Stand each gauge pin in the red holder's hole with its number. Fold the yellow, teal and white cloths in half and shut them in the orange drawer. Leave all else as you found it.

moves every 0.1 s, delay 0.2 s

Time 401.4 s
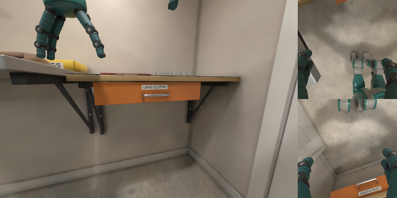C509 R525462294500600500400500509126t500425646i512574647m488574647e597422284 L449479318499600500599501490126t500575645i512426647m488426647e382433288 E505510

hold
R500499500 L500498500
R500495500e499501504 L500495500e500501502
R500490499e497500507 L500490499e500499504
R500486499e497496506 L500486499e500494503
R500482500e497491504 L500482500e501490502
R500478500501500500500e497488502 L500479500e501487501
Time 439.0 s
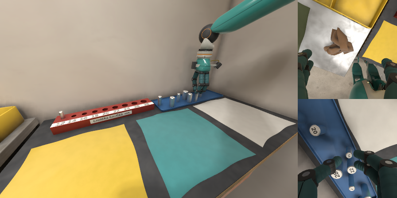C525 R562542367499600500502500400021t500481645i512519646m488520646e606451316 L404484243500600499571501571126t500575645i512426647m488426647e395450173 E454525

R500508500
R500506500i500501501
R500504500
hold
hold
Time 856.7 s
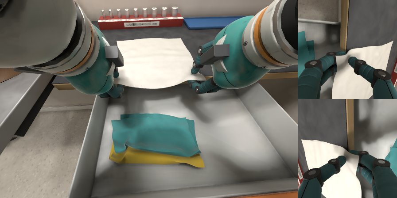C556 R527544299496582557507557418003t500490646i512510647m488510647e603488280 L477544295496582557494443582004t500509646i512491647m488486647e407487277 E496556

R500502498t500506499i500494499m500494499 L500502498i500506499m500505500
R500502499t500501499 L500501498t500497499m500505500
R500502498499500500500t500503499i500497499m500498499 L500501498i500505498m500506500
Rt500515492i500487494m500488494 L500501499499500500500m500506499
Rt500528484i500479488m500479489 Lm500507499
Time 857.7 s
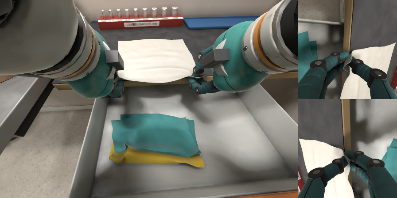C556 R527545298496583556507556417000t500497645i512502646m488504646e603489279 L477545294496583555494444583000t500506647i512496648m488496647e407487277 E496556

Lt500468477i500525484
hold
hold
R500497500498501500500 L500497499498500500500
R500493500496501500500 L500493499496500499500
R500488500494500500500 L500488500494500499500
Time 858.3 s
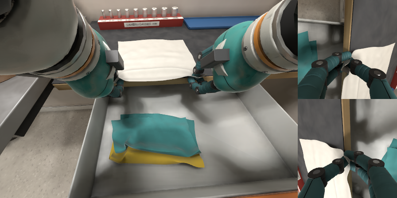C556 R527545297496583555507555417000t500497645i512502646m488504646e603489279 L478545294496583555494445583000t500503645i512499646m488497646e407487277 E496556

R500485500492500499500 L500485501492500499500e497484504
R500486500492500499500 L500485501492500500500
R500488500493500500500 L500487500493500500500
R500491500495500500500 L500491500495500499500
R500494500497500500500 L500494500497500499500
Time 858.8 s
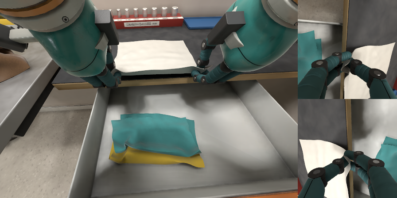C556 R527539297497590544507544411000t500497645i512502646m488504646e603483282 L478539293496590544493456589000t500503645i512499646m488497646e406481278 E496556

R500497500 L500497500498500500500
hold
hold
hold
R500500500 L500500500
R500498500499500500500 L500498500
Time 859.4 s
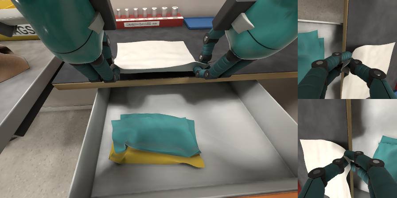C556 R527536297497591541507541409000t500497645i512502646m488504646e603480282 L478536293497592540493460591000t500503645i512499646m488497646e405479278 E496556

R500494500498500500500 L500494499498500500500
R500489499496500499500 L500489499497500500500
R500485499495500499500 L500485499496500500500
R500481499494500500500 L500482498494500499500
R500479498494500500500 L500478498493500499500
R499478498493500500500 L500477498493500500500
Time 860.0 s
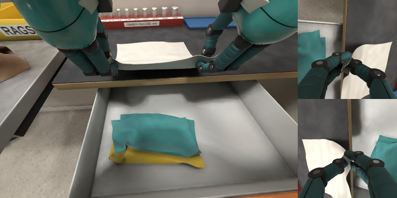C556 R527532296497593536507536407000t500497645i512502646m488504646e603476283 L478532293497593536493463593000t500503645i512499646m488497646e405476279 E496556

R499477498493501499500 L500477498493500500500
R500477498494501499500 L500477498493500499500e498483501
R500478498494500500500 L500478498494501499500
R500477498494500500500 L500478498494501500500
R499478498493500499500m500475485 L499477498494500500500
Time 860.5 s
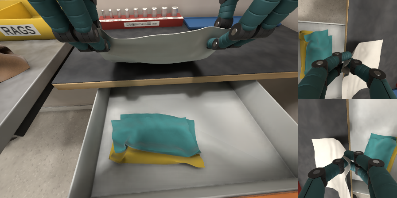C556 R527520295498597525507525403000t500497645i512502646m488504646e603468285 L477520291498597524492476597000t500503645i512500646m488498646e404468280 E496556

R499477498494500499500 L499477497494500500500
R499478497494500500500 L499478497494500500500e500483501
R499478497494500500500 L500478497494500499500e499476500
R499477497495500500500 L500477497494500499500e499476499
R499478497495500499500t500530478 L499477497495500500500e500482499
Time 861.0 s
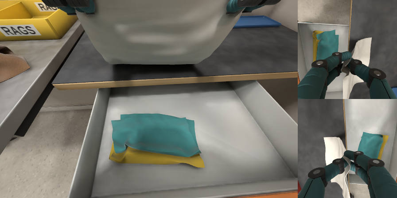C556 R527507293499599513507513401000t500497645i512502646m488504646e602460286 L477508290499599513493487599000t500503645i512500646m488498646e404460280 E496556

R500478497494500499500e498478499 L499477497495500500500e501487499
R499480497495500500500e499476498 L499480497495500500500e501486498
R499482498496500500500 L500483497495500500500e500481497
R500488498496500500500 L500487499e499482497
R500492499 L500491500498500500500
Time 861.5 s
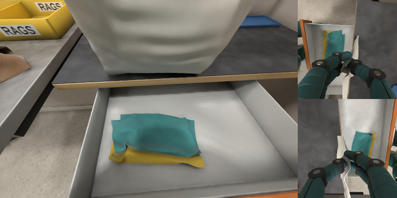C556 R526495292500600504508504400000t500497645i512502646m488504646e600450286 L477495288500600504493496600000t500503645i512500646m488498646e404450279 E496556

R500495500 L500496499
L500498499
hold
hold
hold
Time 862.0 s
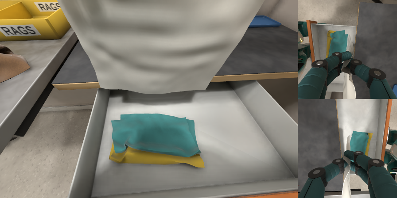C556 R526491291500600500508500400000t500497645i512502646m488504646e600448287 L477491287500600500492500600000t500503645i512500646m488498645e404445279 E496556

hold
hold
hold
hold
hold
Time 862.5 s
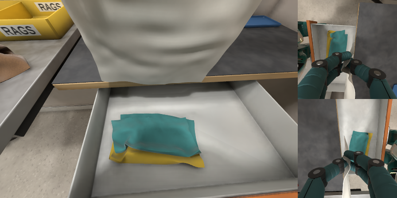C556 R526491291500600500508500400000t500497645i512502646m488504646e600448287 L477491287500600500492500600000t500503645i512500646m488498645e404445279 E496556

hold
hold
hold
hold
hold
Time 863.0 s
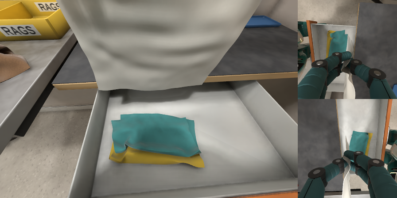C556 R526491291500600500508500400000t500497645i512502646m488504646e600448287 L477491287500600500492500600000t500503645i512500646m488498645e404445279 E496556

hold
hold
hold
hold
hold
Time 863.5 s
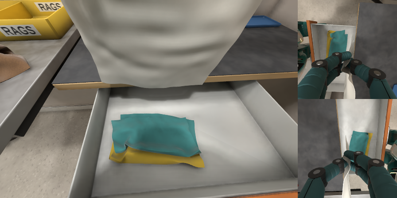C556 R526491291500600500508500400000t500497645i512502646m488504646e600448287 L477491287500600500492500600000t500503645i512500646m488498645e404445279 E496556

hold
hold
hold
hold
hold
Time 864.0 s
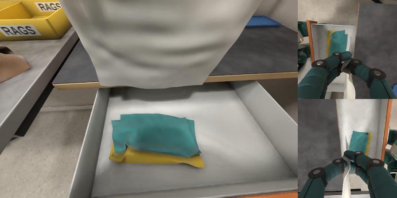C556 R526491291500600500508500400000t500497645i512502646m488504646e600448287 L477491287500600500492500600000t500503645i512500646m488498645e404445279 E496556

hold
R500503500 L500503500
R500506500 L500506500
R500509500 L500510500
R500512500 L500512500
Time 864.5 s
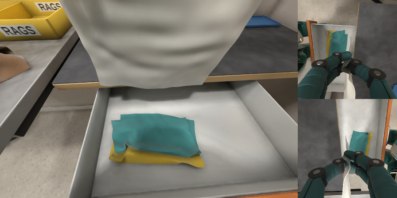C556 R526491291500600501508501400000t500497645i512502646m488504646e600449287 L477491287500600500492500600000t500503645i512500646m488498645e404445279 E496556

R500514500 L500514500
R500515500 L500515500
R500516500 L500516500
R500516501 L500516500
R501516501 L500516500
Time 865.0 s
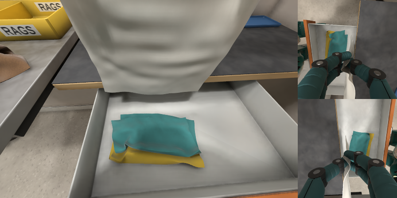C556 R526498291500600500508500400000t500497645i512502646m488504646e600452287 L477498287500600500492500600000t500503645i512500646m488498645e403449279 E496556

R501516500 L500516500
R500516500 L500516500
R499516500 L500516500
R500516500499500500500 L500516500
R500516500 L500516500
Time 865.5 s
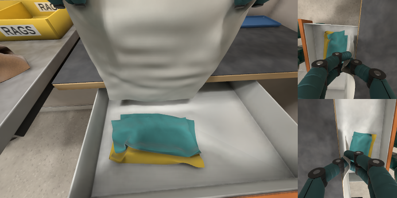C556 R526507291500600500508500400000t500497645i512502646m488504646e601458287 L477507287500600500493500600000t500503645i512500646m488498645e403454279 E496556

R500515499 L500516499499500500500
R500516498499500500500 L500516497498500500500
R501516496498500499500 L500515496498500500500
R501515495498500499500 L500515495498500499500
R500514493497500500500 L501514494497500499500
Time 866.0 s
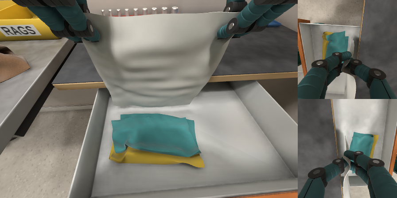C556 R526516291500600499508499400000t500497645i512502646m488504646e601463287 L477516287500600499493501600000t500503645i512500646m488498645e403460279 E496556

R500513492496500500500 L501513492496500500500
R501512490496500500500 L501512490496500500500
R501511489496500500500 L501511490496500500500
R501511489496500500500 L500511489496500500500
R501511489495500500500 L500511488495500500500
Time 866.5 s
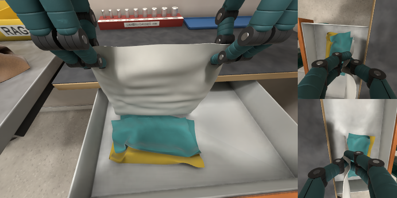C556 R527524287501600493508493401000t500497645i512502646m488504646e601468286 L477524282501600493493507599000t500503645i512500646m488498645e403465279 E496556

R501510488495500499500 L501510488495500499500
R501510488495500499500 L501510488495500499500
R501509488495500500500 L501510488495500500500
R501509488495500500500 L501509488495500500500
R501510487495500500500 L501509488495500500500
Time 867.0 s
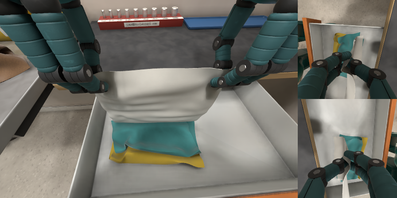C556 R527530280502599484508484402000t500497645i512502646m488504646e601472285 L478530276501599484493516598000t500503645i512500646m488498645e402470278 E496556

R500510487496500500500 L501510487496500500500
R501509487496500500500 L501509487496500500500
R501509487496500499500 L500509487496500499500
R501509487496500499500 L501509487496500499500
R501508487496500500500 L501509487496500500500
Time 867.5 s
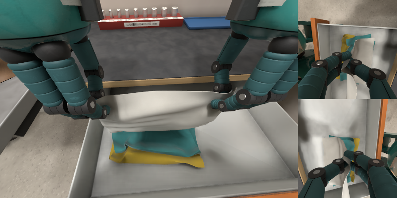C556 R528535273502597476508476403000t500497645i512502646m488504646e602477284 L478535268501597476493524597000t500503645i512500646m488498645e403475278 E496556

R501508487496500500500e501504498 L501509487496500500500
R501509488496501500500e500504499 L501508488496500500500
R501507489497501500500 L500507489497500500500
R501506491498500500500 L500506491497500500500
R500504494498500500500 L501504494
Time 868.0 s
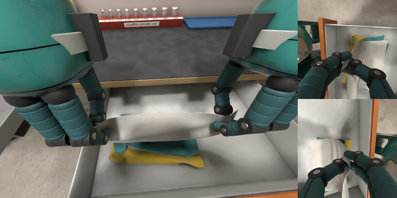C556 R528539265502595469507469405000t500497645i512502646m488503646e602480283 L479539261502595469493531595000t500503645i512500646m488498645e403480277 E496556

R500503496 L501503496499500500500
R500501498 L500501498
hold
R500500500
hold
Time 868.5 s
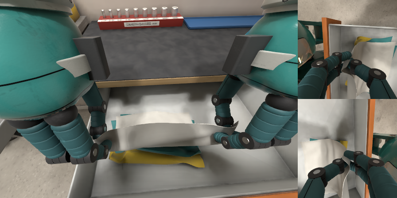C556 R528541262502594466507466406000t500497645i512502646m488503646e602482283 L479541258502594466493534594000t500503645i512500646m488498645e403482276 E496556

hold
R500501502 L500501502
R500502504501500500500 L499503505501500500500
R500504507502500500500 L499504507502500500500
R499505509503500500500 L499505509502500500500
R499506510503500500500 L499506510503500500500
R500507511503500500500 L499506511503500500500
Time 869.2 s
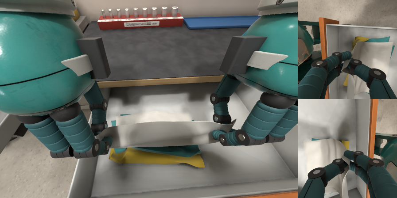C556 R528542264502594467507467406000t500497645i512502646m488503646e602482283 L479542260502595467493533594000t500503645i512500646m488498645e403482276 E496556

R500508510503500500500 L499507511503500500500
R500508510503500500500 L499508510503500500500
R499508509504499500500 L499509509504500500500
R499509509504499500500 L499509509504500501500e501498501
R500510509504500500500 L499510509504500501500
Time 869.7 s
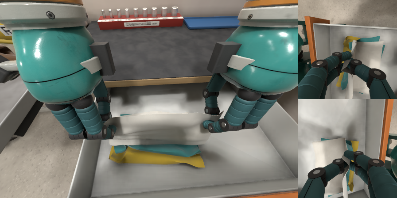C556 R528546269502596472507472404000t500497645i512502646m488503646e601483283 L478546265502596472493528596000t500503645i512500646m488498645e403482276 E496556

R500510508504501500500 L500510509504500500500
R500511507504500501500 L500510508504500500500
R500510508504500501500 L499510508504500500500
R500510508504500500500 L499511508503500500500
R499511507503500500500 L499511507503500501500
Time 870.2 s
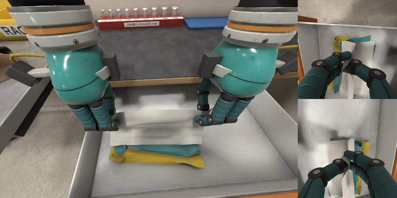C556 R527552274501598480508480402000t500497644i512502646m488504646e601485282 L478552271502598480493520598000t500503645i512499646m488498645e403483276 E496556

R500512507503500500500 L499511507504500501500
R500512506504500500500 L500512506504500500500
R500511505504500500500 L500512506504500500500
R500511505504500500500 L499512506504500500500
R500512506504500500500 L499512505504500500500
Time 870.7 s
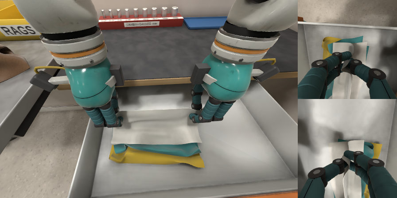C556 R527558279501599487508486401000t500498644i512502646m488504646e600488281 L478558275501599486493514599000t500502645i512499646m488498645e404486275 E496556

R500513505503500500500 L499513504503500500500
R500513504502500500500 L500513504502500500500
R500512503502500500500 L500513504502500501500
R500511502502500501500 L499511503502500501500
R500509502 L499509502
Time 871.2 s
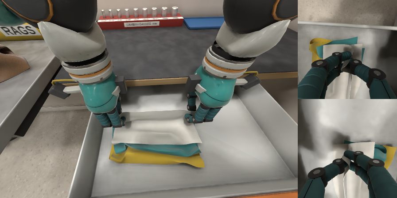C556 R527565281501600492508492401000t500498644i512502646m488504646e600491281 L477565278501600492493508599000t500502645i512499646m488498645e405489274 E496556

R500506502501500500500 L500506501501500500500
R500504501 L500504501
hold
hold
hold
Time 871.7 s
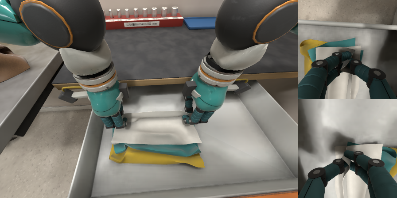C556 R527569283500600494508494400000t500498644i512502646m488504646e599493280 L477569279500600494493506600000t500502645i512499646m488498645e405492274 E496556

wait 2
Rt500526482i500479487m500478487 Lt500472480i500521486m500520488
Rt500510492i500494494m500493494 Lt500489491i500506494m500505495
Rt500489500i500512500m500510500 Lt500511499i500487499m500489500
Rt500481502i500518501m500516501 Lt500519501i500482501m500483502
Rt500479503i500520502m500518502 Lt500521502i500479502m500482502
Ri500513501m500512501 Lt500516501i500485501
Rt500495500i500505500m500504500 Lt500505500i500494500m500495500
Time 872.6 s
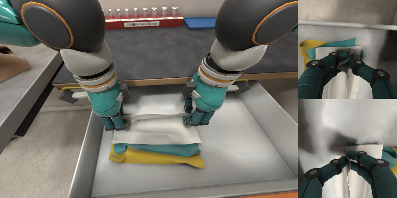C556 R527569283500600494508494400003t500490644i512510645m488510646e600493280 L477569279500600494493506600001t500509644i512491645m488490645e405492274 E496556

Rt500501500i500499500 Lt500499500i500499500m500499500
R500500500502500500500i500499500 L500500500502500500500t500495499i500504499m500504499
R500499501504500500500i500499500 L500499501504500500500t500487496i500511497m500510497
R500498502506500500500 L500498502506500500500t500480492i500516495m500516495
R499498503506500501500 L500498503506499500500t500484494i500513496
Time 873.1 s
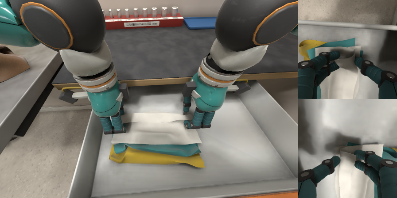C556 R527569283500600495508495400026t500478646i512521647m488521647e600493280 L477569279500600495493505600026t500522645i512479646m488479646e405492274 E496556

R499499502506500501500 L500499502506500501500t500494499i500506499m500506499
R500499502506500500500 L499499502506500501500t500503503i500500502m500500502
R500498502506500500500 L500498502506500500500t500505504i500497503m500498502
R500498503507500500500 L499498502506500500500t500505503
R500499502507500500500 L499499503507500501500t500504502m500499501
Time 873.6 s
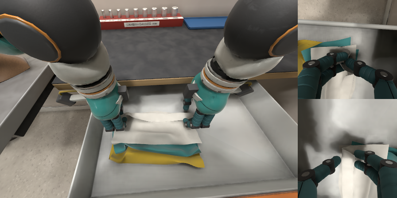C556 R527568284499600507508507401024t500479646i512520647m488521647e600493279 L477568280500600507493493599000t500506640i512493643m488492643e405492274 E496556

R500499502506500501500 L500499503507500501500i500498501m500499501
R500498503506500501500 L500499502506500501500t500502501m500498501
R500498503506500500500 L500499502506500500500t500502501i500498501
R500499502506500500500 L500499502506500500500t500502501
R500499502506500501500 L499498502506500501500t500502501m500499501
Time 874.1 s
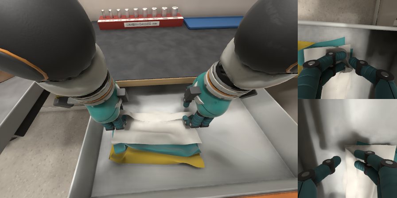C556 R527567286498598519508519402024t500479646i512520647m488521647e601494278 L477568282498598519493481598004t500511644i512490645m488490645e405492273 E496556

R500499501505500501500 L500498502505500501500e502498502
hold
hold
hold
hold
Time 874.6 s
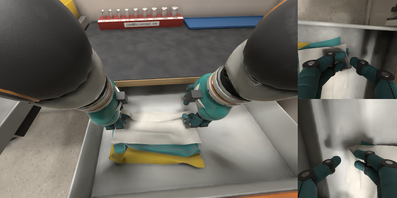C556 R527567287497596528507528404024t500479646i512520647m488521647e601495277 L477567283498596528493472596008t500513645i512489646m488488646e406492274 E496556

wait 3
R500498501501500500500 L500499500501500500500
R500496502503500500500 L500497501503500500500
R500493503504500500500 L500493502504500500500
R500489503505500500500 L500489503504500500500
R499485502 L500485502503500500500
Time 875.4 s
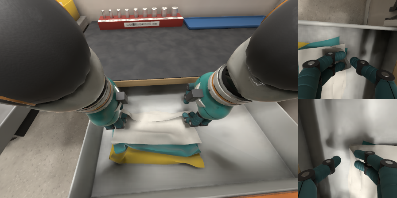C556 R527566287498596529507530405024t500479646i512520647m488521647e601495277 L477566283498596529493470595008t500513645i512489646m488488646e406493273 E496556

R500482500 L500482501t500508500i500491500m500492500
R500481500499500500500 L500480500
R500480499 L500480499499500500500
R500480498497500499500 L500480498497500500500
R500481497496500499500 L500480497496500500500e500485506
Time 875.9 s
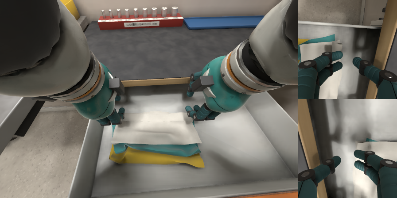C556 R527557288497594533507533406024t500479646i512520647m488521647e602491279 L477556284498594533493467594020t500520645i512482646m488482646e405489275 E496556

R500481496496500500500 L500481496496500500500
R500481496496500500500 L500481496496500500500
R500480496496500500500 L500480496496500500500
R500481496496500500500 L501481496496500500500
R500484496496500499500 L501484496496500500500
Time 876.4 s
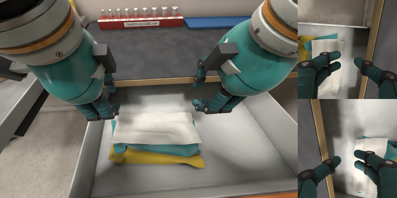C556 R527545286498596527507527404024t500479646i512520647m488521647e602485282 L477545282498596527493473596024t500521645i512480646m488480646e404482277 E496556

R500487498497500499500 L500487497497500500500
R500491498498500500500 L500491498498500500500
R500494499 L500494499
R500497499499500500500 L500497500499500500500
hold
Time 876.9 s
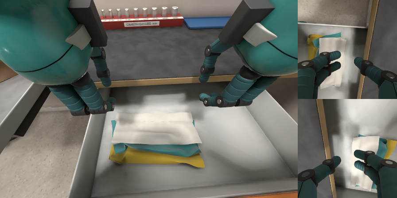C556 R527538284498598521508521403024t500479646i512520647m488521647e602479284 L477538280498598521493479597024t500521645i512480646m488480646e404477278 E496556

hold
hold
B497500500
B488501500
R500500499 B475502500
L500499496 B462502500
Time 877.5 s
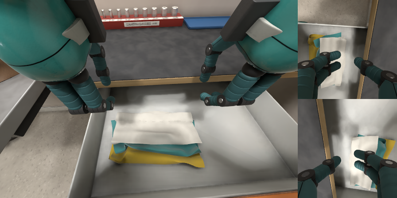C556 R527538284498598521508521402024t500479646i512520647m488521647e602479283 L477538280498598521493479598024t500521645i512480646m488480646e404476278 E496556

B451502499
B444503499
B440504499
B439504500
B442503500
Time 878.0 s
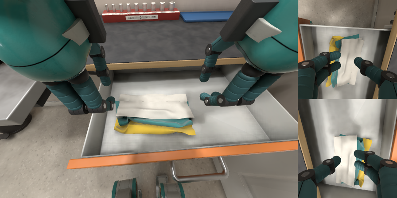C556 R526537277498598521507521402024t500479646i512520647m488521647e601478276 L477537274498598521493479598024t500521645i512480646m488480646e403475272 E496556

B447503499
B454503499
B464502500
B477501500
B490500500
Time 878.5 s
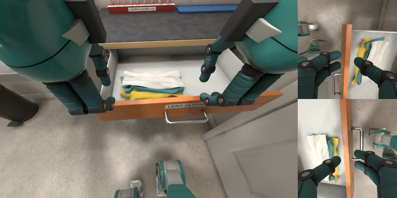C555 R531536284498598521509521403024t500479646i512520647m488521647e606477283 L482536279498598521491479597024t500521645i512480646m488480646e409475275 E496556

hold
hold
hold
hold
hold
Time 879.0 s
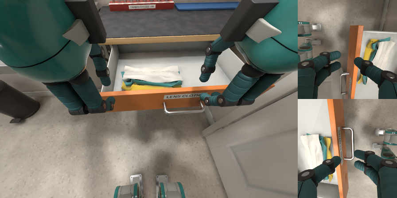C556 R528539285499598521507521402024t500479646i512520647m488521647e603480284 L478539282498598521494479598024t500521645i512480646m488480646e405477281 E496556

hold
hold
R500505499501500500500t500493500i500506500m500506500
R500512498502500500500i500507500
R499519497504500500500i500506500m500506500
